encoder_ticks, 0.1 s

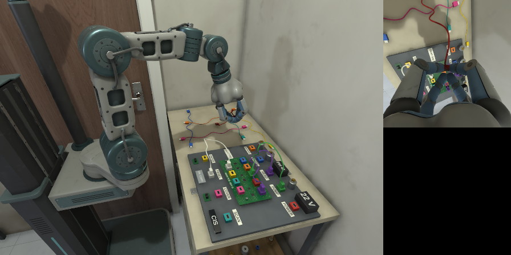R joints 47 -67 -3 107 14 57 64, 554 -31 188, 34 -1 -94, 53 -82 20, 11, tips 0 -21 156, 19 0 156, 0 10 153, -10 0 153. Torso joints 545. Base. Camera 295 -598 562, 14 82 -56, 98 -20 -5
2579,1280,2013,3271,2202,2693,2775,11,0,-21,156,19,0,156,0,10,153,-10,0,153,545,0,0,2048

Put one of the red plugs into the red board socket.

2633,1300,1974,3329,2154,2644,2973,0,0,-10,151,0,0,147,0,2,147,-1,0,147,545,0,0,2048
